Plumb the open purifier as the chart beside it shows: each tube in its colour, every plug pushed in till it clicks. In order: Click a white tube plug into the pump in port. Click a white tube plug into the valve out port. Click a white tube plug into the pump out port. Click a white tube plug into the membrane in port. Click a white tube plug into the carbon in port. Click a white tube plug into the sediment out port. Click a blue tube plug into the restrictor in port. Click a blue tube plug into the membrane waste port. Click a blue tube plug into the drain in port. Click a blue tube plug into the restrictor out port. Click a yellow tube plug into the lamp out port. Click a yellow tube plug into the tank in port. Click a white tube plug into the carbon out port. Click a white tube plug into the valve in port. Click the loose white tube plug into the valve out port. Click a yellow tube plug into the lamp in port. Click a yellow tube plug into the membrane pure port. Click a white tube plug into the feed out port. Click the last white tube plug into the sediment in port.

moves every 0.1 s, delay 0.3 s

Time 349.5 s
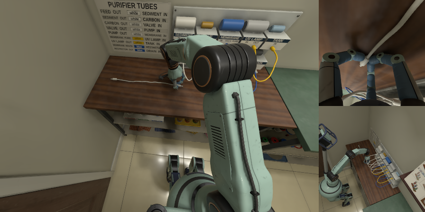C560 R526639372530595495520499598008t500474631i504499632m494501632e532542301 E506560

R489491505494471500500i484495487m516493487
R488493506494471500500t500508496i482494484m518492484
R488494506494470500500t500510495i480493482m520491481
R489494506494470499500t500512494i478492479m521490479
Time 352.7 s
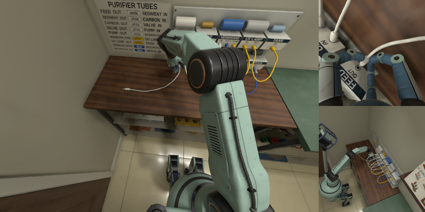C560 R527627399536589528408539493008t500474631i505499632m495500632e530546302 E506560

R500503505
R500502505
R500500505
R500499506
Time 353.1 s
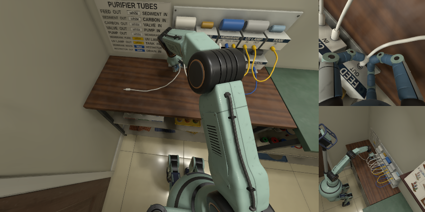C560 R527627401535589528408538493008t500474631i505499632m495500632e530547303 E506560

hold
Rt500508496i480493482m519492482
Rt500510495i479492480m521491479
Rt500512494i477491477m522490476
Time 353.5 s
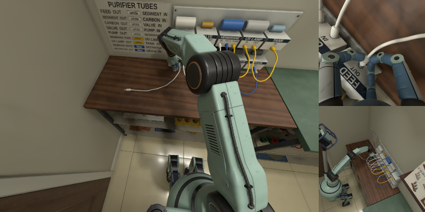C560 R527627403535589528408538493008t500474631i505499632m495500632e530550305 E506560

R500500502501499500500t500511495
R499501503502496500500
R498501503502494499500m522490477
R497500503502494499500
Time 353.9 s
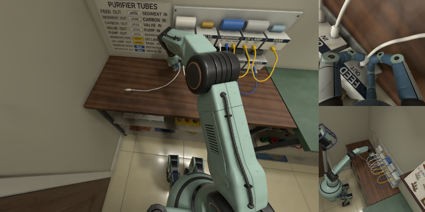C560 R527627403535589528408538494008t500475631i505498632m496500632e530550305 E506560

R495501504502495500500
R496501506502494500500
R497501505502492499500t500512494
R498500506503490499500t500513493
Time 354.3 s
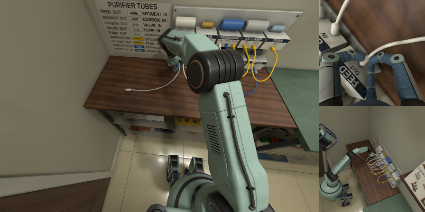C560 R526627403534588533409539489008t500474631i505498632m495500632e530547304 E506560

R498501507504490499500
R498501508
R498501510
R498502511
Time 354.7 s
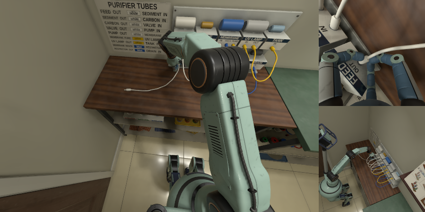C560 R526628405531586540410541482009t500473632i505498632m495500632e531545302 E506560

R498501510
R498501510500497500500
hold
R498501507
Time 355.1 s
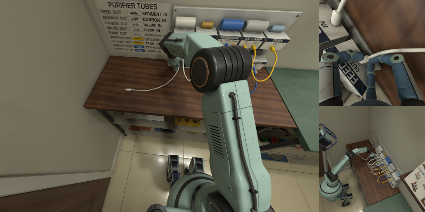C560 R526628406530585543411542480009t500473632i505498632m495500632e531545303 E506560

R497501505
R497501503
hold
hold
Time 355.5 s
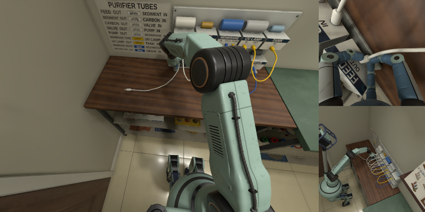C560 R526628407530585543411542479009t500472632i506498632m496500632e531544303 E506560

hold
Rt500503507i501502505m509498500
Rt500505509i500502505
Rt500507509i500502505m508498501
Rt500511503i501502504m504499501
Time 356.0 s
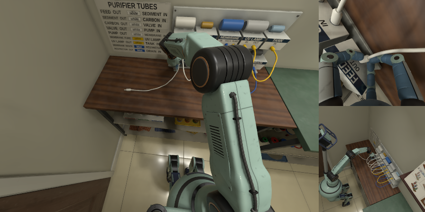C560 R525627406530585543412542479009t500472632i506498632m496500632e531544302 E506560

R499503501t500512497m502500502
Ri498500500m501500503
Rm500500503
Rm499501504
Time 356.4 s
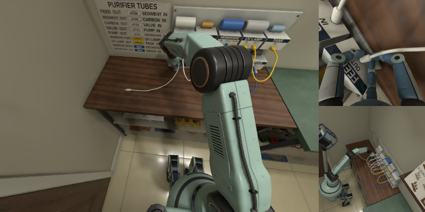C560 R525627407530585543412542478010t500474644i511501640m498501638e531544302 E506560

Rm500501503
Rm500501503
Rm499502503
hold
hold
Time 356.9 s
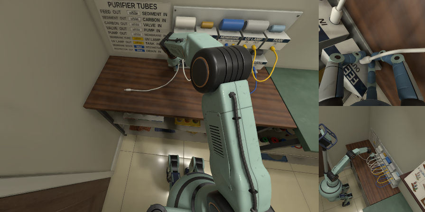C560 R526628407529585543412542478010t500476642i510501640m497502644e532544302 E506560

Rm500500498
Rm498500498
Rm497500498
Rm497499498
Rt500506498m498498498
Rt500485502m498497500
Rt500480501m498496502
Rt500481501m501495502
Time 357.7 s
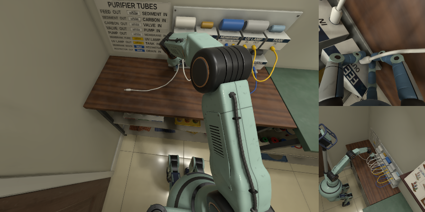C560 R526628407529585543412542478010t500476642i509501640m496503642e532544302 E506560

Rt500480500m503497501
Rt500480501m502502501
Rt500483502m501503500
Rt500489503
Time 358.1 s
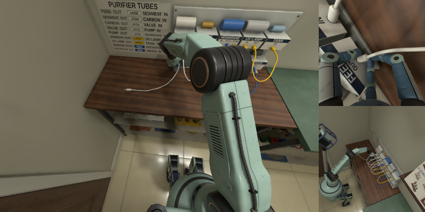C560 R525628406529585543412542478018t500464642i509501640m495499644e532544302 E506560

Rt500496504m501502499
Rt500503505
Rt500507504
Rt500510502
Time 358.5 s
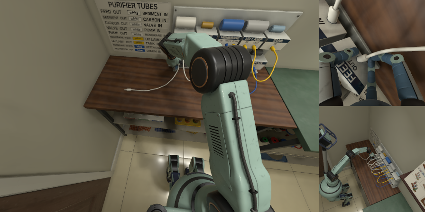C560 R525628406530585543412542479021t500459642i509501640m496501645e531544302 E506560

Rt500508499
R499501503t500503497
R492492499t500493496
R482483496t500490496
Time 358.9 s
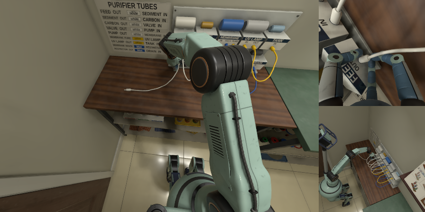C560 R525628406530585543412542479014t500470646i509501640m496502644e531544302 E506560

R470483495500498500500t500491495
R463490496499498500500t500492499i499500501
R458494495498496501500t500495504i497501503
R455495491497492502500t500497506i494500502
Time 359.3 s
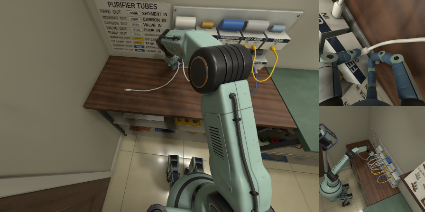C560 R520623405529585543412542478018t500463641i509501640m496502644e530543300 E506560

R455494482496485503500i495501502
R456494474494479505500t500499502i496501501
R456494469492474506500i497501501
R454494466491472506500
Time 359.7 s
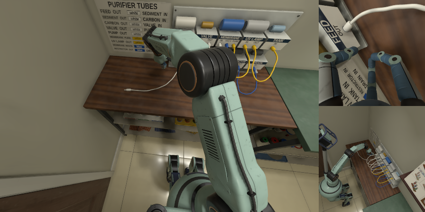C560 R502621401524587543414539468022t500456645i507501643m495503645e523544299 E506560

R454494465491471507500
R453495462490469507500
R456500459490469507500
R458505456490469507500
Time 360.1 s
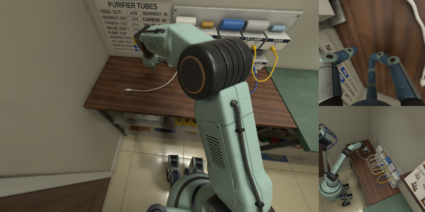C560 R482618387502593538430528434023t500455646i507502645m494503645e522536292 E506560

R461509455490469507500
R463513456490471507500
R467521465491475506500
R471526477493481505500
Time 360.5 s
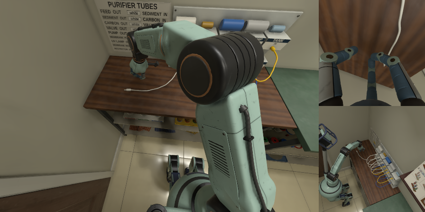C560 R463619368480596520466512407023t500455646i507502645m494503645e521531288 E506560

R482520489496489503500
R494508496
hold
hold
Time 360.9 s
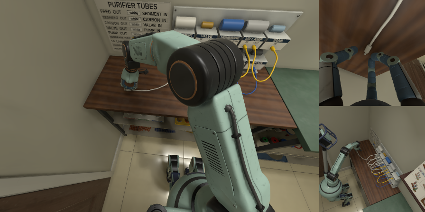C560 R449628354469595501498500400023t500455646i507502645m494503645e517535289 E506560

R499510502500498501500t500504497i497500492m503499492
R499520503500497501500t500506494i497500487m503499487
R499521503500497500500i497500489
R499516501t500505495
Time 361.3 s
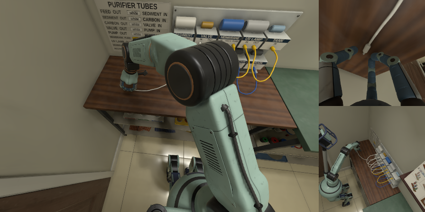C560 R448629354469595500499500400023t500455646i507502645m494503645e516536289 E506560

R500514500t500505495
R500512500
R500510499t500503496i498501499m502499498
R500509499t500505497
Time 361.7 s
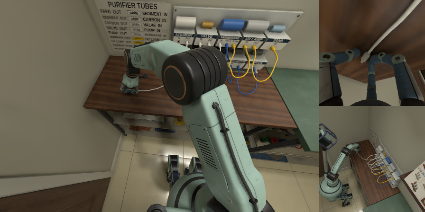C560 R448637355468595499503500400017t500463639i506501634m494503635e514540292 E506560

R500508498499499500500t500505498i498501499m503500498
Rt500504499
hold
hold
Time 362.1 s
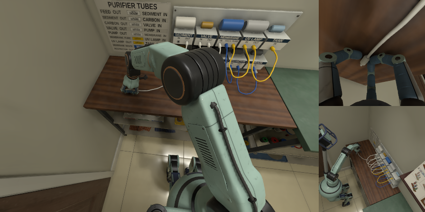C560 R448639355468595499503500400013t500469633i505501633m492502634e514541293 E506560

hold
Rt500497501m503501498
Rt500503499i492497494m512496492
Rt500510495i484493485m519492483
